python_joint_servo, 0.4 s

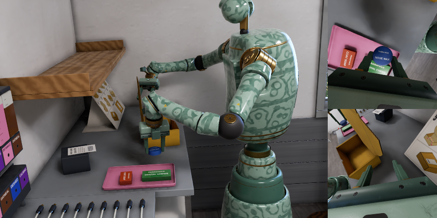R joints 54 59 -49 89 130 -68 -39, 549 -266 158, 30 73 -62, 92 -39 -1, 57. L joints 45 48 -34 100 109 -118 -8, 485 292 95, 5 -23 -97, -98 -18 -1, 52. Torso joints 336. Base. Camera 422 1559 648, 1 -96 -29, -100 1 -6
right.servo_j([0.948, 1.032, -0.859, 1.546, 2.272, -1.191, -0.672])
right.gripper.move(0.057)
left.servo_j([0.783, 0.837, -0.595, 1.737, 1.898, -2.054, -0.137])
left.gripper.move(0.052)
torso.move(0.336)
base.move(0.000, 0.000, 0.000)

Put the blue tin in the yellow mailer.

left.servo_j([0.879, 0.792, -0.827, 2.075, 1.757, -2.023, 0.821])
left.gripper.move(0.050)
